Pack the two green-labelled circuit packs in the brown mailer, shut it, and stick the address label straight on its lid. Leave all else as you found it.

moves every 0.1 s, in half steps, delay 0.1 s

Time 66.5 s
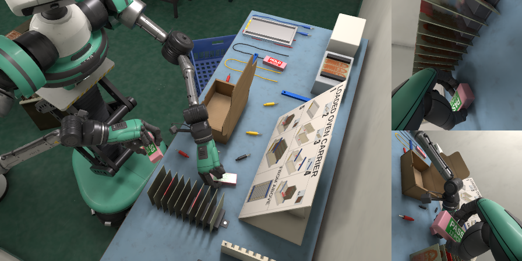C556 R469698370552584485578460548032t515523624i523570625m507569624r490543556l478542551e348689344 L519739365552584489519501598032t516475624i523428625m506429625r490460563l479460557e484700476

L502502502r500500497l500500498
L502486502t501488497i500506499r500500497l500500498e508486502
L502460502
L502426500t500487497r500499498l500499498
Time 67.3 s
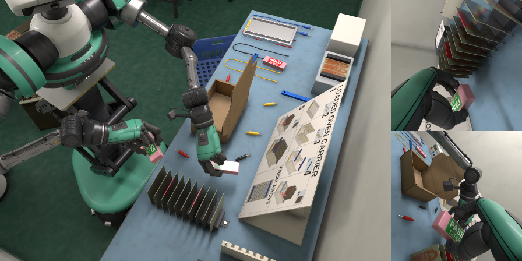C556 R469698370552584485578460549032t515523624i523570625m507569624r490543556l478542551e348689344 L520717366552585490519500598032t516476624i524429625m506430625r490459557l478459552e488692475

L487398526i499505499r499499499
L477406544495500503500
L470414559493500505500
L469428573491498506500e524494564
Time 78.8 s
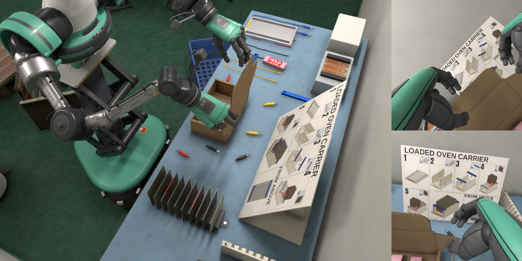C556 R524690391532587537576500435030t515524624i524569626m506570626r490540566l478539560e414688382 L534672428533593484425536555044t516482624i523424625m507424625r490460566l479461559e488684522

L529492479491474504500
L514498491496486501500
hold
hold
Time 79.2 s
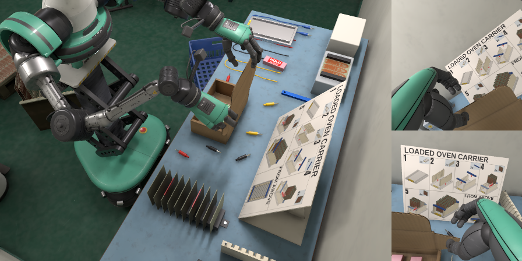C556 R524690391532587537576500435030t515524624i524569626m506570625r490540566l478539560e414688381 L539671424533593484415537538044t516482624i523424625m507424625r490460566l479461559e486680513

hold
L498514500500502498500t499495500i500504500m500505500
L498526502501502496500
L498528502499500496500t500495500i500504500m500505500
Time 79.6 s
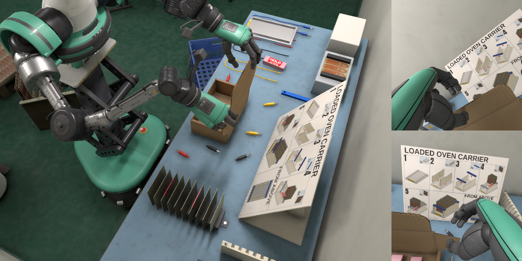C556 R524690391532587537576500435030t515524624i524569626m506570625r490540566l478539560e414688382 L539673424534593484416538539039t515480624i523426625m507427625r490460566l479461559e486680513

L500522502t500496500i500504500m500505500
L500514500t500496500i500504500m500505500
L500506500t500496500i500504500m500505500
L498504500t500496500i500504500m500505500
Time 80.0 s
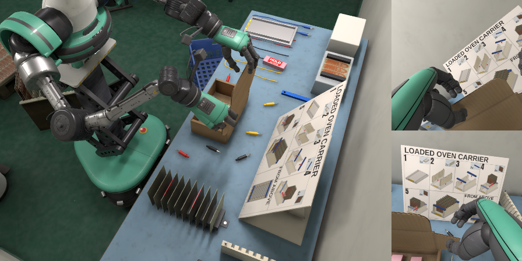C556 R524690391532587537576500435030t515524624i524569626m506570626r490540566l478539560e414688382 L539677424536592484417539539028t515475625i523431625m507433625r490460566l479461559e486684515

Lt500495500i500504500m500505500
L500502500t500495500i500504500m500505500
L500502500t500495500i500504500m500505500
L500504500t500495500i500504500m500505500
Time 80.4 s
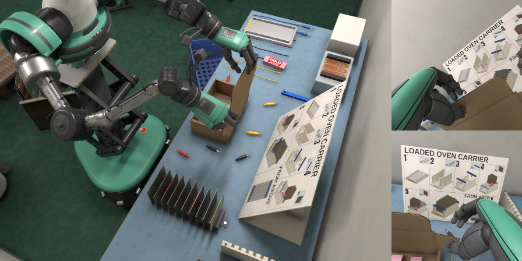C556 R524690391532587537576500435030t515524624i524569626m506570625r490540566l478539560e414688382 L539677424536592484416539539016t515469625i523436625m507439625r490460566l479461559e486684515

L500504500t500495500i500504500m500505500
L500502502t500495500i500504500m500505500
L500502502t500495500i500504500m500505500
L500502500t500495500i500504500m500505500
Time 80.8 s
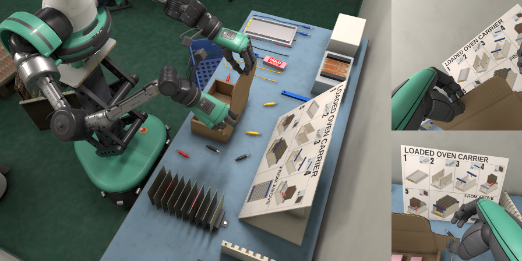C556 R524690391532587537576500435030t515524624i524569626m506570625r490540566l478539560e414688382 L539678424536592484417539539005t515463625i523441625m507445626r490460566l479461559e486685515

L500504500t500500499i500505500m500501499
Lt500501499i500505500
L500506500i500505500
Lt500495499i500501499m499504499
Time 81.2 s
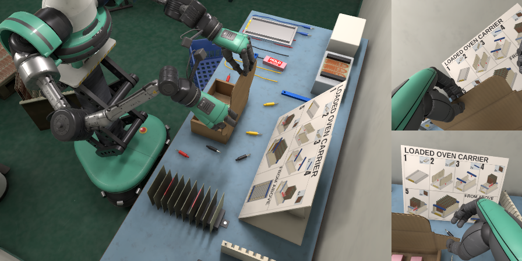C556 R524690391532587537576500435030t515524624i524569626m506570625r490540566l478539560e414688382 L539679424536592484417539539002t515463624i524446626m507446625r490460566l479461559e486685515

L498504502500500498500t501488497i499502498m499506498r500500498l500500498
L491504504496500489500t502482494i499505497m499508496r500500497
L486506507490500480500t502483493i498507497m499509495r500500497l501500497
L479510512484500468500t502484494m499510495r500500497e501538545
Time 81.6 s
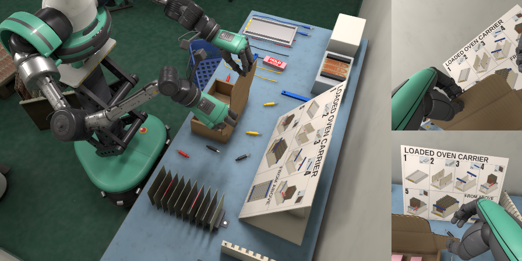C556 R524690391532587537576500435030t515524624i524569626m506570625r490540566l478539560e414688382 L538680425540590482419544538000t515460624i524446625m506446626r490460564l479461558e486687517

L474514515482498460500t501485494i498508497r500500497l501499498
L472520517480498457500t501486495r500500497l500500498
L474526515478500457500r500500497l500500498
L476534516478500457500
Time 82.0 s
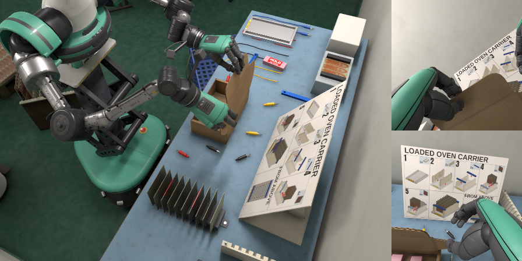C556 R523690391532587537576500435030t515524624i524569626m506570625r490540566l478539560e414688381 L533681427564571471435570530000t515459623i523445625m506445626r490460560l479460555e485696526

L479540514480498457500i498510496m499512494r500499497l500499498
L485548511480498457500t501489496i498512495l500499498e479542534
L493554507480498457500t501491497m499514493l500499498e480536529
L499560506482498458500t501489496i498511497m500513494r500499499e478532518
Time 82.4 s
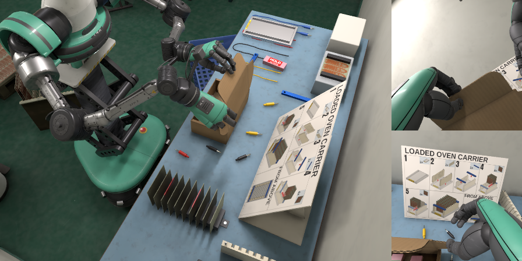C556 R523689391532587537576500435030t515524624i524569626m506570625r490540566l478539560e414688381 L527685429582542462462591517000t516455622i524443626m505443627r490459557l479459552e481706535

L504560503482498458500e480528506
L506554501480498457500e485520493
L506552499480500457500t501487494i498508496m499512494r499499499l500499499
L507542497484500466500
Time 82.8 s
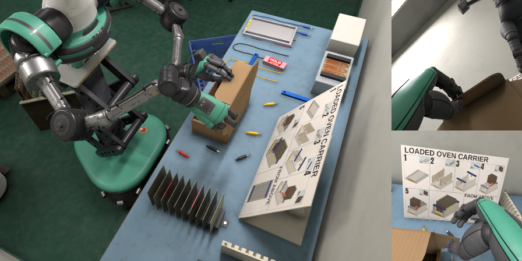C556 R524690391532587537576500435030t515524624i524569626m506570625r490540566l478539560e414688381 L527694430591509458492600504000t516457623i524444626m507444627r490458557l478459551e477711537

L507532497489500475500
L506518499
L504510499499500496500t501484494i499507498r500499500
hold
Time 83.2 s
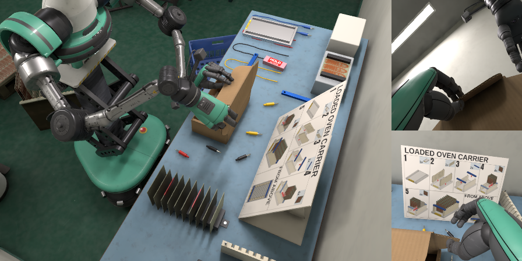C556 R524690391532587537576500435030t515524624i524569626m506570626r490540566l478539560e414688381 L528698429590491458508600497000t516458623i523444625m506444627r490458556l478458551e475713532

hold
L502504500t501488495i499505498m500508496
L500504502t500496499i500502500m500503499
Lt500501500i500499500m499500500
L500504502t500502500m499499500
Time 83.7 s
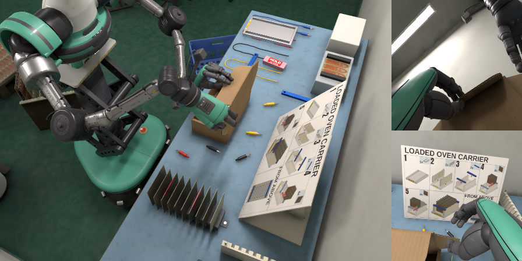C556 R524690391532587537576500435030t515524624i524569626m506570626r490540566l478539560e414688381 L527698429590491458508600497001t516459624i524443626m506443627r490457556l478458551e475713532

L500504502i499499499m500499499
L497502504502500502500t500503500i500498499m500499499
L486492507504500509500t500506500i500496499m500495499r500501501l500501501
L473482515505500515500t500512500i500490499m500490498r500500503
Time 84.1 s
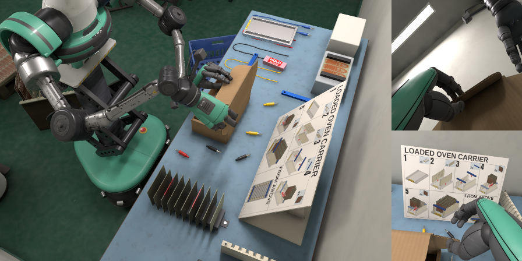C556 R524690391532587537576500435030t515524624i524569626m506570625r490540566l478539560e414688381 L527699430590493458507600498008t515461624i524439626m506439627r490457556l478458551e475713533

L463474521508500520500t500513500i500488499m500489497r500501504l501502505
L461472531509500524500i499490499m501492497r500503505l501501504
L481470553509502538500i499495500r500502506l501501506e499494563
L505476575505504554500t500502501i500502501m501500500r500501505e504484580
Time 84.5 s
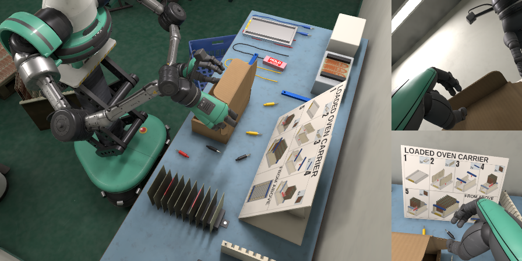C556 R524690391532587537576500435030t515524624i524569626m506570625r490540566l478539560e414688381 L519694435590511458490599503033t515474624i523426624m506427624r490460561l478460555e475714541

L523478588501508564500i500505501m500503502l501501503e505472589
L531484590501508567500m499504501l500500502e506462589
L536484585503508568500r500500501l500500501e508448581
L540488573503508568500e511442567
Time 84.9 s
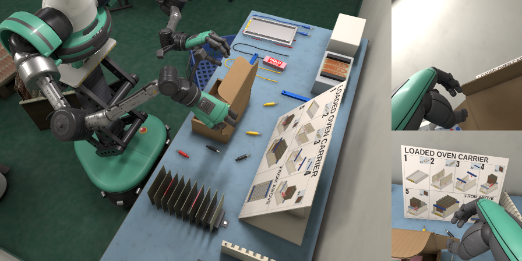C556 R524690391532587537576500435030t515524624i524569626m506570626r490540566l478539560e414688381 L524691454574550454446584506031t515476625i523430625m506430625r490460566l479461559e475709559

L551488549503508568500e519442538
L565492523502508570500e528450502
L579494493502506570500e539458461
L586496470502508570500
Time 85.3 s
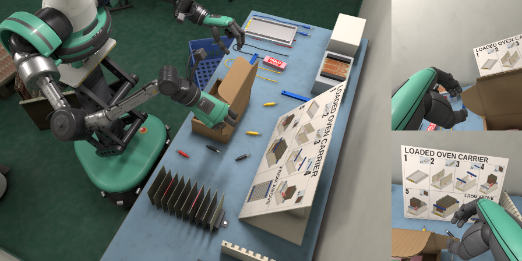C556 R524690391532587537576500435030t515524624i524569626m506570625r490540566l478539560e414688381 L535690463538579452413549511031t515476625i523430625m506430625r490460566l479461560e479697568

L581496461501508564500
L571496463500506553500
L550500473501504537500
L530502484502502523500
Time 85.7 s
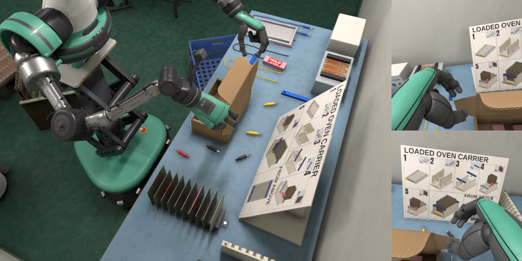C556 R524690391532587537576500435030t515524624i524569626m506570625r490540566l478539560e414688381 L551690456500588452401508515031t515476625i523430625m506430625r490460566l479461560e487690551

L512502492500500510500
L503500496
L500502498500500500500
hold
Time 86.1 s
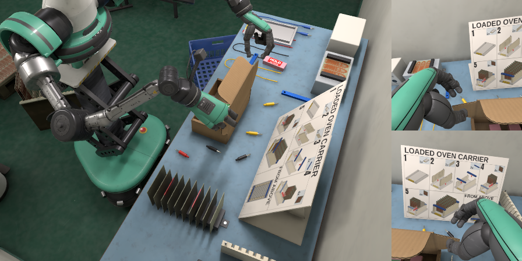C556 R524690391532587537576500435030t515524624i524569626m506570626r490540566l478539560e414688381 L553690454494587452401501516031t515476625i523430625m506430625r490460566l479461560e489687545

hold
R498514502t500502501i500496500m500497500 L500514500t500496500i501503500m500502501
R498526502t500504501i500494500m500495500 L502528500502502500500t500494500i501505500m500504501
R500534502500502502500t500505500i500494500m500495500 L504534499t500494500i500505500m500505500
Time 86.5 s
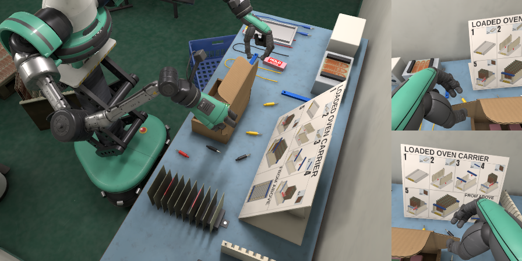C556 R523692391532587537576500435027t515525625i524567626m506568626r490540566l478539560e414689381 L553692454493588452401501516027t515474625i524432625m506431625r490460566l479461560e489687545

R500532502t500506500i500494500m500494500 L505532497502502500500t500495500i500505500m500506500
R500530502t500506500i500494500m500495500 L502530498502504500500t500495500i500505500m500506500
R498524502t500505500i500494500m500494500 L500526500t500495500i500505500m500505500
R498512502t500506500i500494500m500494500 L500514500t500495500i500506500m500506500
